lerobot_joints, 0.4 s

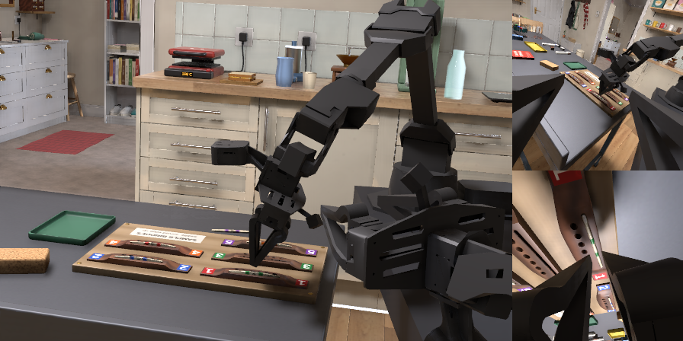R joints 59 34 79 -21 60 75, 381 -56 49, 34 -4 -94, 12 99 0, 12. L joints 35 -21 160 150 51 21, 285 214 205, 53 -85 -4, -85 -53 4, 66. Camera 372 795 382, 2 -97 -24, -100 -3 6
{"right_j1.pos": 59.3, "right_j2.pos": 33.5, "right_j3.pos": 79.4, "right_j4.pos": -21.3, "right_j5.pos": 60.4, "right_j6.pos": 75.4, "right_grip.pos": 18, "left_j1.pos": 35.3, "left_j2.pos": -20.9, "left_j3.pos": 160.3, "left_j4.pos": 150.1, "left_j5.pos": 50.7, "left_j6.pos": 21.2, "left_grip.pos": 100}

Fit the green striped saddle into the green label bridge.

{"right_j1.pos": 59.3, "right_j2.pos": 34.2, "right_j3.pos": 80.7, "right_j4.pos": -21.3, "right_j5.pos": 58.4, "right_j6.pos": 76.1, "right_grip.pos": 18, "left_j1.pos": 35.3, "left_j2.pos": -20.9, "left_j3.pos": 160.3, "left_j4.pos": 150.1, "left_j5.pos": 50.7, "left_j6.pos": 21.2, "left_grip.pos": 100}
